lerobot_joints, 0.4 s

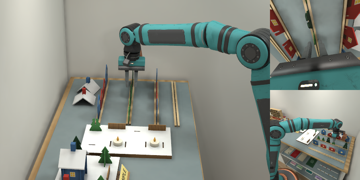R joints 52 17 86 0 77 52, 533 -599 75, 0 0 -100, 97 -24 0, 23. Base. Camera 916 1109 893, -21 -88 -44, -98 22 2
{"j1.pos": 51.8, "j2.pos": 16.6, "j3.pos": 85.9, "j4.pos": 0.0, "j5.pos": 77.1, "j6.pos": 52.4, "grip.pos": 21, "forward.pos": 0.0, "left.pos": 0.0, "turn_left.pos": 0.0}

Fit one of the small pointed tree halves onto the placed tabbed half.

{"j1.pos": 51.8, "j2.pos": 16.5, "j3.pos": 86.0, "j4.pos": 0.0, "j5.pos": 77.1, "j6.pos": 52.5, "grip.pos": 5, "forward.pos": 0.0, "left.pos": 0.0, "turn_left.pos": 0.0}
